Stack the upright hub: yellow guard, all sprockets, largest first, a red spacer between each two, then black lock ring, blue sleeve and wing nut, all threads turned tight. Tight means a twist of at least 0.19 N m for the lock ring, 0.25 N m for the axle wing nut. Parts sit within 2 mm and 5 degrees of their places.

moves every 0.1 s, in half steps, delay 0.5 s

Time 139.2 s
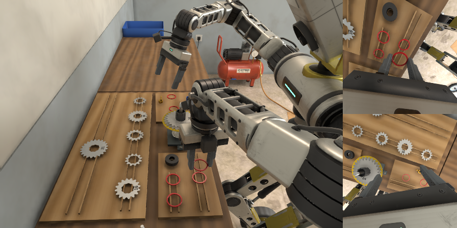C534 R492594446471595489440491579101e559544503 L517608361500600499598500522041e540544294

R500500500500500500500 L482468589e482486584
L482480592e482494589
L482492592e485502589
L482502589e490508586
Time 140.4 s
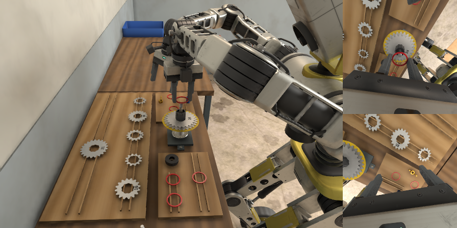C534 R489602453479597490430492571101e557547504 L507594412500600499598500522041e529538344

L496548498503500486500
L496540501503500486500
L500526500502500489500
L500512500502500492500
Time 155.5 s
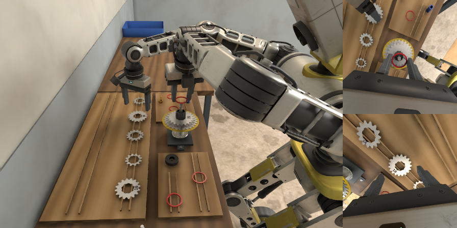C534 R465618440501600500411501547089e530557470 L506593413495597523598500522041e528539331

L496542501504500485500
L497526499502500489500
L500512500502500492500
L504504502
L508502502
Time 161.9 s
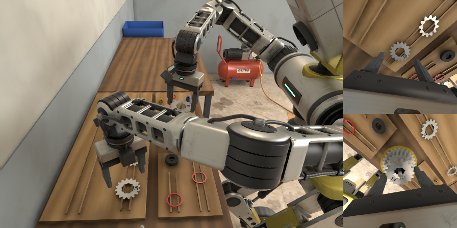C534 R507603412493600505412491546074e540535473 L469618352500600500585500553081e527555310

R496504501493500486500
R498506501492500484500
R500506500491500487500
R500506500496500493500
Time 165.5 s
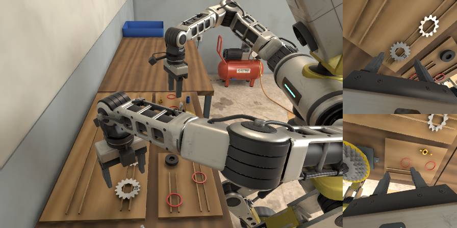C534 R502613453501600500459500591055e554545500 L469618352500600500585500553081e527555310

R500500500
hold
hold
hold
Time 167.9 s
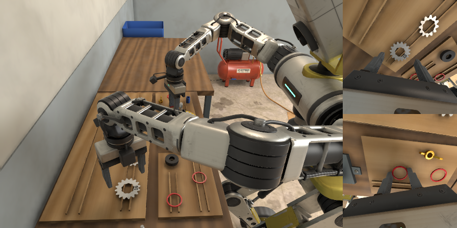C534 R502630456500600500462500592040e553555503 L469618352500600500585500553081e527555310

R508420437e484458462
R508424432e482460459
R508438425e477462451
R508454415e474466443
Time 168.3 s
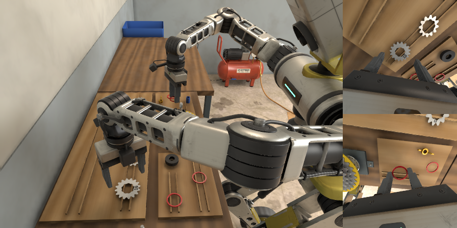C534 R502610449500600500462500592040e553548501 L469618352500600500585500553081e527555311

R511476408e470474438
R511494408e469482436
R509504424e474490447
R507506445e482496462
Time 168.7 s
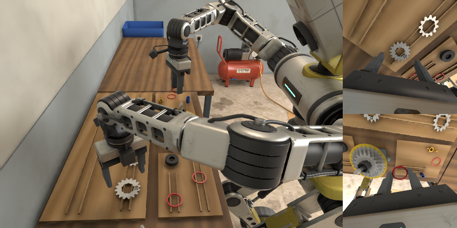C534 R504596435500600500462500592040e549538491 L469618352500600500585500553081e527555311

R503504472e491498480
hold
hold
hold
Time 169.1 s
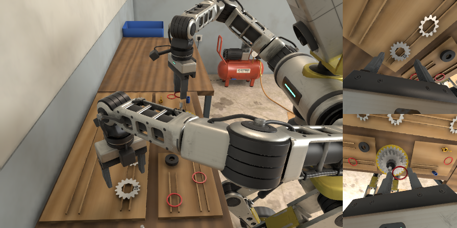C534 R506593416500600500462500592040e543534478 L469618352500600500585500553081e527555311

R500500500
R500510500502500499500
R500532500506500501500
R501546497509500503500
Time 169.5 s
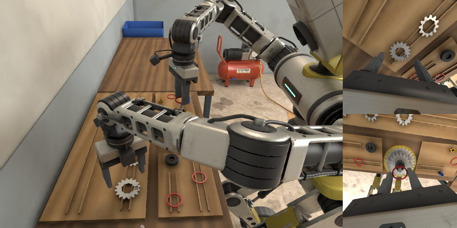C534 R507594412500600500462500592040e542534475 L469618352500600500585500553081e527555311

R501544494513500506500
R501532497513500506500
R502518499509500503500
R499510503506500501500
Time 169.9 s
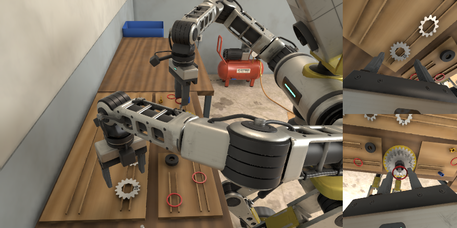C534 R507597412500600502462498592040e541534474 L469618352500600500585500553081e527555311

R499504506
R499502506497500499500
R498502504489500498500
R498504501484500494500
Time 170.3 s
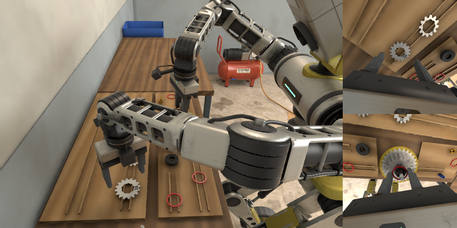C534 R507604412496599511462488592040e539535470 L469618352500600500585500553081e527555310

R500506500483500492500
R500508500488500493500
R502508499e501500502
R502512499
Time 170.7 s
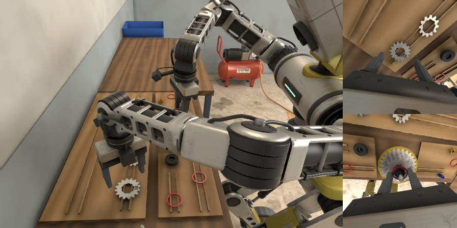C534 R506605412497600508462492592040e539536472 L469618352500600500585500553081e527555310

R502518499
R502518499
R502510499
hold
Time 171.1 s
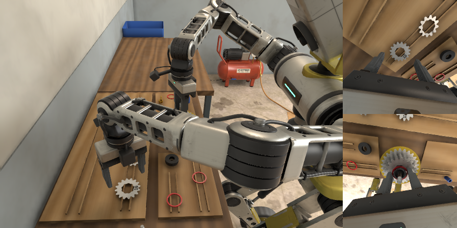C534 R507607412501600499462502592040e539539476 L469618352500600500585500553081e527555311

hold
R502500499500500500514 L501524502
L501548502
L500556500
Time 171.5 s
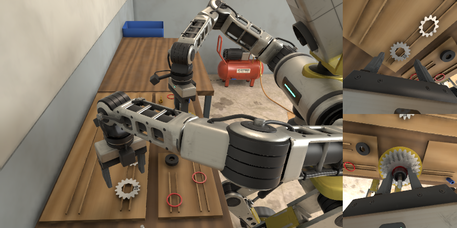C534 R507610412501600499462501592040e538540475 L469618352500600500585500553081e527555311

R498496501 L498548501
R498478501 L498530501
R498456501 L500510500498498501476
R499432510500498500500
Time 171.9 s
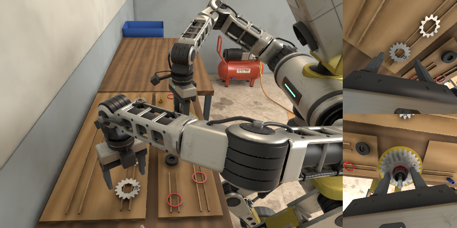C534 R507610412501600499462501592054e538540475 L469623352500600500585500553081e527557310

R497420524500494500500
R493444558500482500500e528488539 L500500500
R491478588500470500500e534506561
R490498603500464500500e535522570
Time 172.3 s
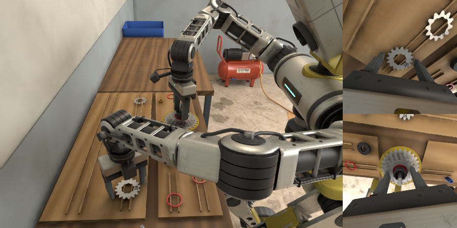C534 R507603412501600499462501592054e539538476 L469630352500600500584500554067e526561311

R488504607500462500500e536528568 L500496500
R488510604500464500500 L500480500
R489518602501464502500 L503458505e504474502
R489534599501470502500 L511436517e506462506
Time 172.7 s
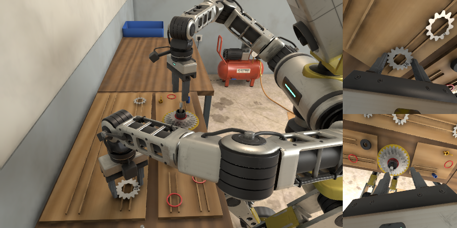C534 R505593427501600499447501585054e546536484 L469630352500600499584500554066e526561311

R489548594503476501500 L520426533e507462507
R490558589502480499500 L533434553e506460516
R491564583500482500500 L543446568
R492570582501482502500 L546452573
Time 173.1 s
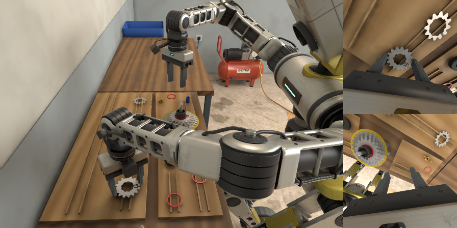C534 R503595447501600499428501569054e554543499 L469625353500600500584500554066e526558311

R491566576501484502500 L546454575
R492552560501486502500 L547454574
R496536544501490502500 L547456574e504468538
R498518523 L547456574e506468544
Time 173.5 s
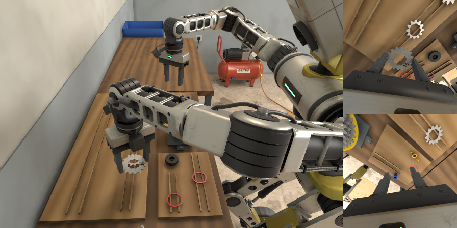C534 R500610470501600499416501555054e560552508 L477610366499600499584501554066e528549314

Re500496500 L548458576e505472547
R499498498500500500500 L548466579e505478550
L549478580e503482555
L550492582e505488557
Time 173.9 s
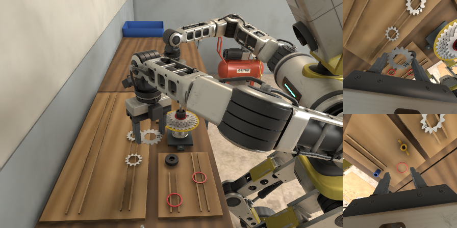C534 R499620482500600500411500546054e564559512 L488599382500600499584501554066e528543322

L550502578e503494555
L540506563e504498545
L527506544
L514502522
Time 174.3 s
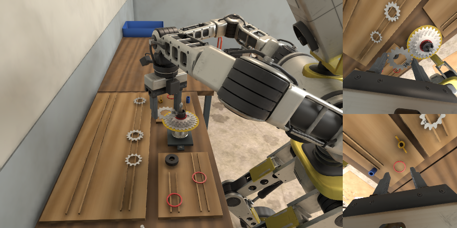C534 R499620482500600499411500546054e564558512 L497593398500600499584501554066e529538333

R500500500 L504500507
L500500500
hold
L500504500502500499500
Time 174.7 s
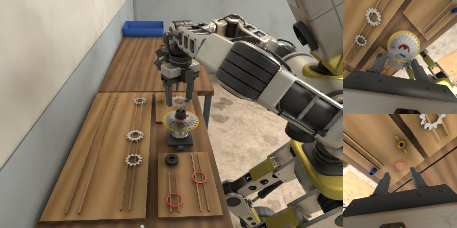C534 R499620482500600499411500546054e564558512 L506594412500600499584501554066e530537344

L499522498504500495500
L501540497505500489500
L498544497507500488500
L496540498507500488500
L498528497505500489500
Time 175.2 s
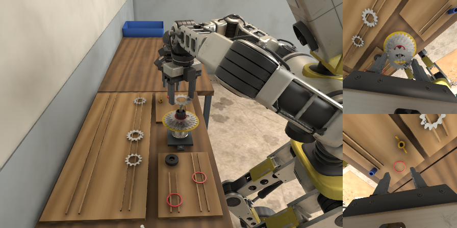C534 R499620482500600499411500546054e564558512 L507595413500600500584500554066e530537344

L500514500504500492500
L504504502
L508502504
L505502504497500507500e507484507
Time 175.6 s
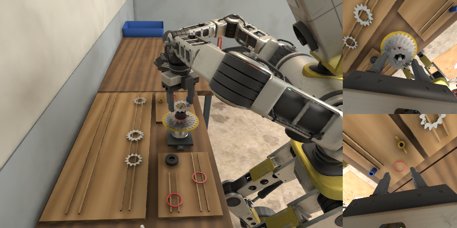C534 R499620482500600499411500546054e564558512 L506603412509600504584490554066e526544342

L501504502492500513500
L500504500490500514500
L500506500492502513500
L499506498496500508500
